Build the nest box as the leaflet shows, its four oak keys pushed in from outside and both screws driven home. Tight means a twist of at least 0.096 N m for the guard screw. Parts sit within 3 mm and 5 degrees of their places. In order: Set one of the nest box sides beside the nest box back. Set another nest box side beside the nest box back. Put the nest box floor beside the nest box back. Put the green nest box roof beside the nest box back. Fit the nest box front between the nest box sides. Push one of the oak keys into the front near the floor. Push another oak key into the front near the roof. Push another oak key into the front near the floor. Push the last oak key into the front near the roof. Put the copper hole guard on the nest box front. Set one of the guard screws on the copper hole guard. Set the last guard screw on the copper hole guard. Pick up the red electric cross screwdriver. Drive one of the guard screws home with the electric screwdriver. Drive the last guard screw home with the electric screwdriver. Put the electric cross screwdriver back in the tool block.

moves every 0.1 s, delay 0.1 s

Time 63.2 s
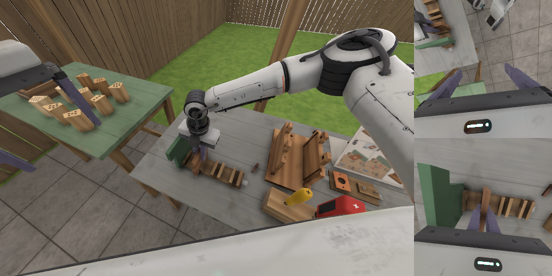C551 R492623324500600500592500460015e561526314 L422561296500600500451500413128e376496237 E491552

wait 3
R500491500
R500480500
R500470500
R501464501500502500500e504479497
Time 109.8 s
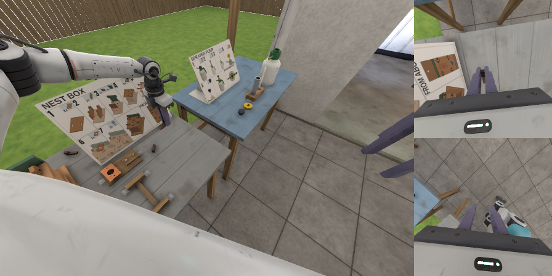C551 R585561285500600500503500400041e627505224 L449619368500600502576501435011e405528314 E517552

L495465457498519500500
L495466458499520501500
L495466459499520501500
L495466460498519500500
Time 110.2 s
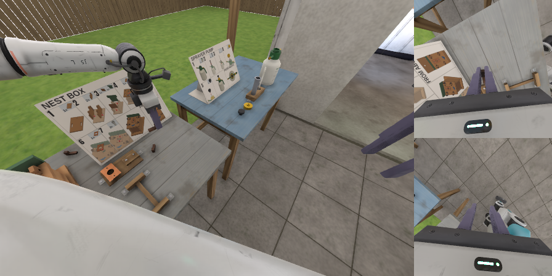C551 R585561285500600500504500400041e627505224 L447602347500600502550501414011e388521301 E517552

L496472467498515500500
L497481477499510501500
L498490488499506501500
hold
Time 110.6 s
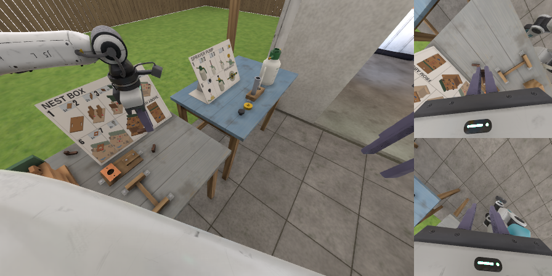C551 R585561285500600500504500400041e627506225 L446593337500600501536501407011e383521296 E517552

hold
L500501500
hold
L500500500 B499500506
B500500519
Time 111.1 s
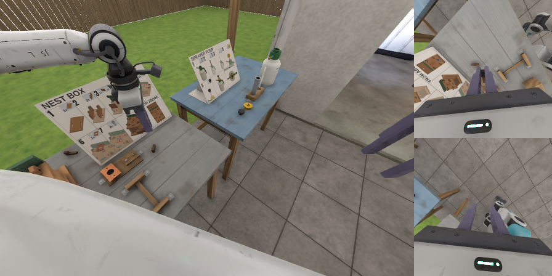C551 R584561285500600500504500400041e627505225 L446593336500600500535500406011e382520295 E517552

B500500534
R499500501 L499500500 B500500546
R499500501 B500500556
L499500499 B500500565
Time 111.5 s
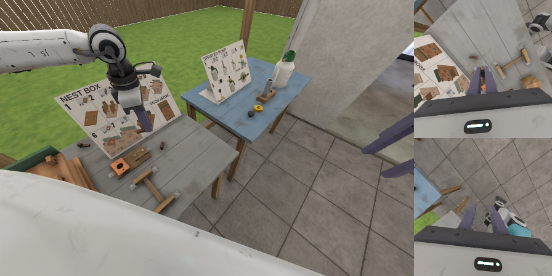C551 R584561285500600500504500400041e627505228 L446593336500600500535500406011e381521292 E517552

L499500500 B500500571
B500500573
R499500500 B500500571
B500500567
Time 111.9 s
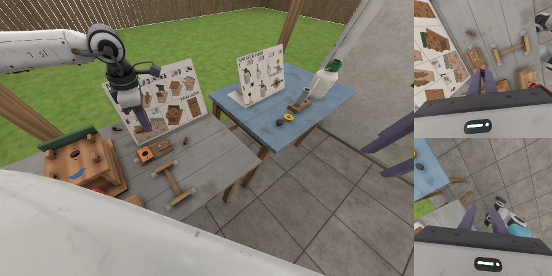C551 R584561286500600500504500400041e627505228 L445593336500600500535500406011e380521292 E517552

R500500500 B500500560
B500500551
B500500540
R501500499 L501500500 B500500527
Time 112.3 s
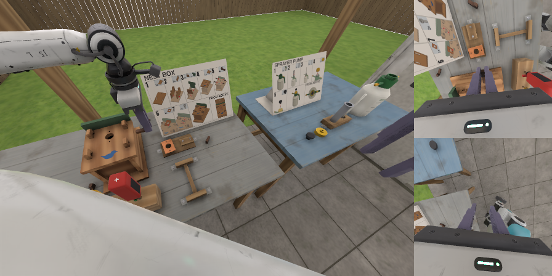C551 R584561286500600500504500400041e627505225 L445593336500600500535500406011e383521295 E517552

B500500512
R501500499 L502500500
L501500500
hold
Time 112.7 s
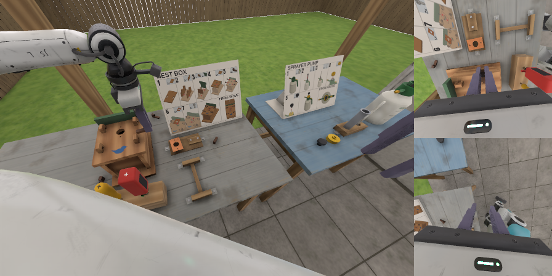C551 R584561285500600500504500400041e627505225 L446593336500600500535500406011e383521295 E517552

hold
L499508501
L499516501
L500520501
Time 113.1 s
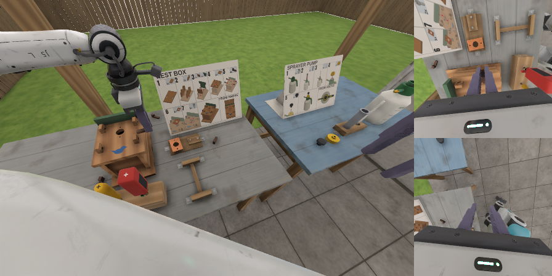C551 R584561285500600500504500400041e627506225 L445596336500600500535500406011e383522296 E517552

L500519500
L500511500
hold
L500500500
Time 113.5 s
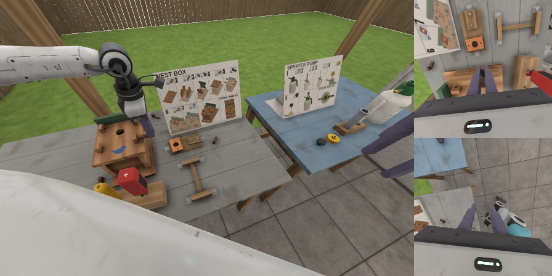C551 R584561285500600500504500400041e627505224 L446602336500600500535500406011e383523296 E517552

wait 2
L498501499
L497503498
L496504498
L496504498499501499500
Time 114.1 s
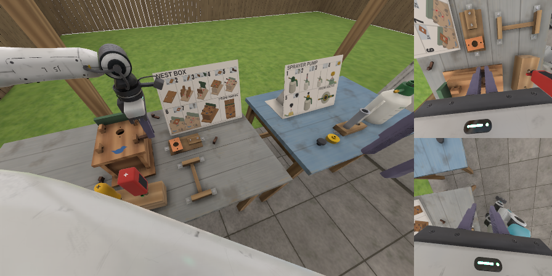C551 R584561285500600500504500400041e627505224 L445602336500600500535500406011e383523295 E517552

L496502498
L495501498500500500500
L495500498
L494500498
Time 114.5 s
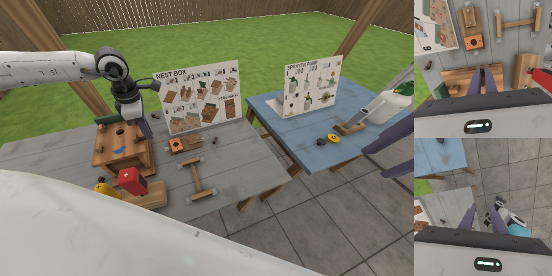C551 R584561285500600500504500400041e627505224 L443603335501600500534499406011e381524294 E517552

L494500498
L495500498
L495500498
L495500499
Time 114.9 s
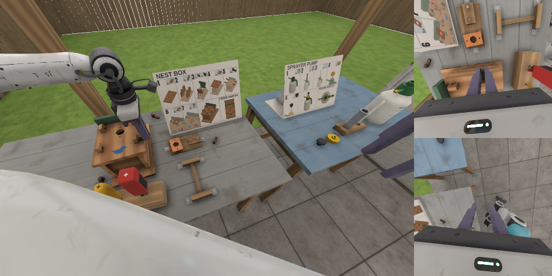C551 R584561285500600500504500400041e627505224 L440603334501600500534500406011e379525291 E517552

L495500498
L495500498
L494500498
L494500498
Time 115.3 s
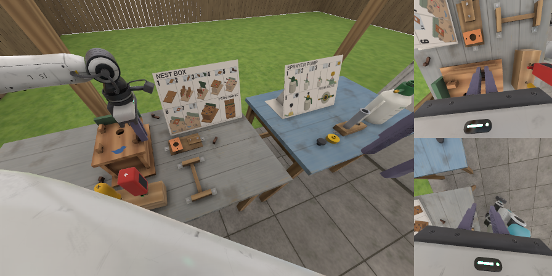C551 R584561285500600500504500400041e627505224 L438603333501600500534500406011e377526289 E517552

L496500499
L498500500
L499500500
hold
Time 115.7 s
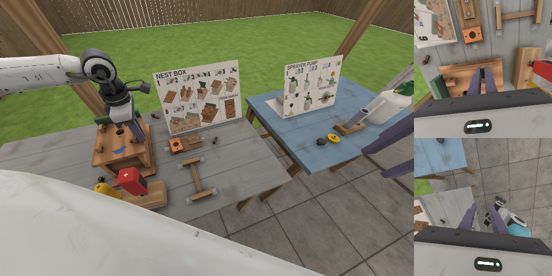C551 R584561285500600500504500400041e627505224 L436603333501600500534500406011e377527288 E517552

hold
L500500500500500500519
hold
hold
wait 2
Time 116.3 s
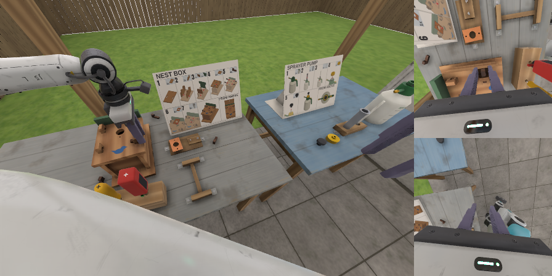C551 R584561285500600500504500400041e627505224 L436603333501600500534500406030e376527288 E517552

hold
L500492500
L500483500500500500508
L504477501500498500500
L510477502500496500500
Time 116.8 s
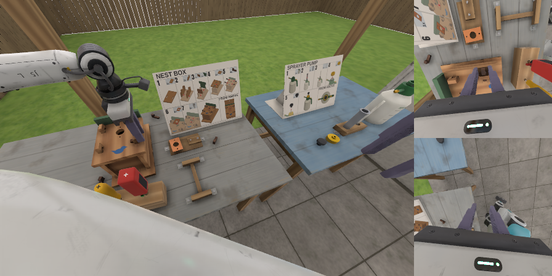C551 R584561285500600500504500400041e627505224 L436600333501600500534500406030e376526288 E517552

L523493507500492500500e517486519
L536512511499488500500e527486530
L542520512500486500500
L543522511500485500500
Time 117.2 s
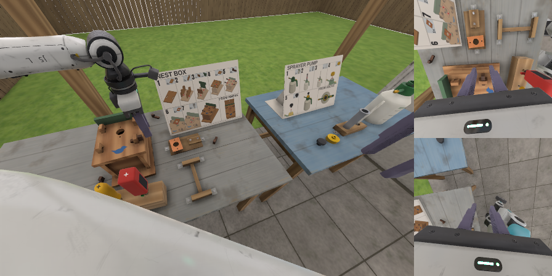C551 R584561285500600500504500400041e627505225 L448598337500600499548499412038e387521299 E517552

L543522512500485500500
L543522512501485500500
L543522512501485499500
L543522512501485499500
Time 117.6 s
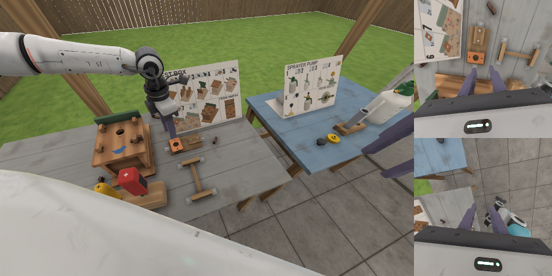C551 R584561285500600500504500400041e627505224 L465606341499600499564500423038e400521310 E517552

L542522512501485499500
L543521512501485500500
L543521513500486500500e545510514
L542522513500486499500e546510511
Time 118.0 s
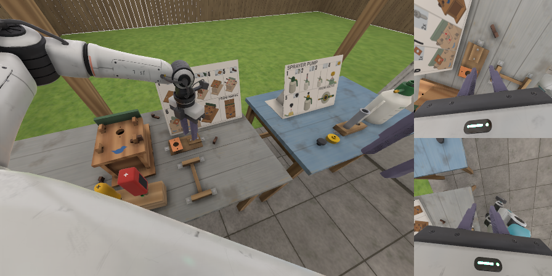C551 R584561285500600500504500400041e627505225 L486617347500600499582500442038e424526320 E517552

L542522512501485499500e543513507
L540520511501486500500e543516504
L531516509501489500500e532514501
L521511506501493499500
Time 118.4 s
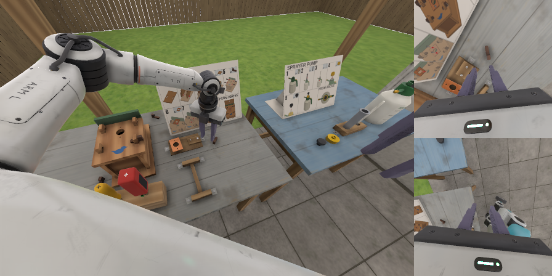C551 R584561285500600500504500400041e627505224 L504626352500600499592500461038e442532322 E517552

L510505504501497499500
hold
hold
hold
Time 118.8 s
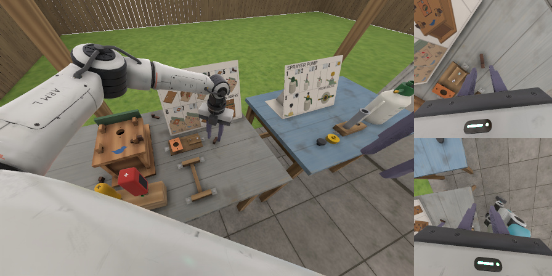C551 R584561285500600500504500400041e627506224 L508629353500600500594500465038e444534322 E517552

hold
L500505500
L500511500
L499518499
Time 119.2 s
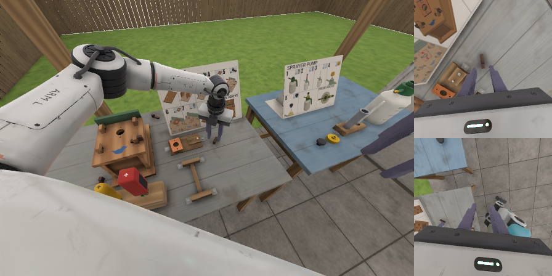C551 R584561285500600500504500400041e627506225 L507630354500600500594500465038e444534322 E517552

L500522499
L500519500
L500513500
L500506500
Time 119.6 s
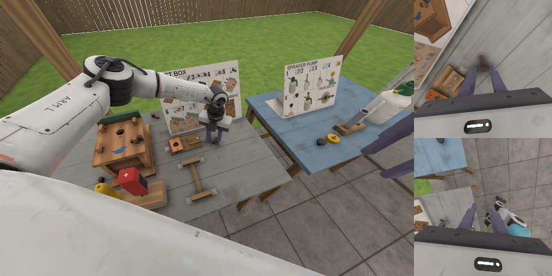C551 R584561285500600500504500400041e627506224 L507639353500600500594500465038e446540322 E517552

hold
hold
L500500500500500500462
hold
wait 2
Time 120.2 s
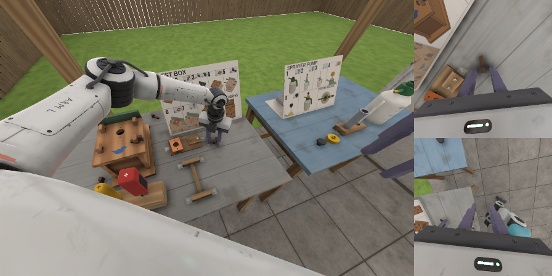C551 R584561285500600500504500400041e627506224 L507639353500600500594500465018e446540322 E517552

hold
hold
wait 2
L499492500500498501500
L497485500500496501500
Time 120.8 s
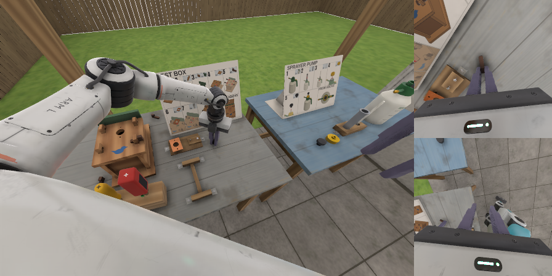C551 R584561285500600500504500400041e627506224 L507639353500600500594500465011e446539322 E517552

L491485501500491500500
L484488502500486500500
L480489502500483500500
L480489502500482500500
